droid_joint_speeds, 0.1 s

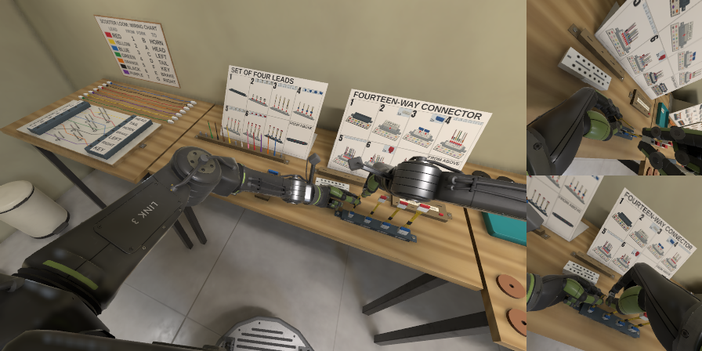R joints 91 59 -108 121 39 -69 97, 490 -247 948, 9 7 -99, 95 -32 6, 0, tips 16 38 125, 16 56 127, 7 45 64, -10 42 57, -22 41 52. L joints 76 -6 -126 57 54 9 161, 504 -242 877, -23 -97 -12, -74 9 66, 0, tips 16 -39 124, 24 -53 125, 6 -52 124, -10 -41 57, -22 -41 51. Torso joints 461. Base. Head 6 49. Camera 101 6 1427, 65 7 -75, 10 -99 0

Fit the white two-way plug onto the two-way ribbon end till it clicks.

[0.00, -0.01, 0.00, 0.00, 0.00, -0.01, 0.00, 1.00, 0.000, 0.000, 0.000, 0.000, 0.000, 0.000, 0.000, 0.000, 0.000, 0.000, 0.000, 0.000, 0.000, 0.000, 0.000, -0.58, 0.38, 1.06, 0.15, -0.32, -0.36, -1.14, 1.00, 0.000, 0.000, 0.000, 0.000, 0.000, 0.000, 0.000, 0.000, 0.000, -0.001, -0.011, -0.011, -0.006, -0.017, -0.014, 0.000, 0.000, 0.000, 0.00, 0.00, 0.00]
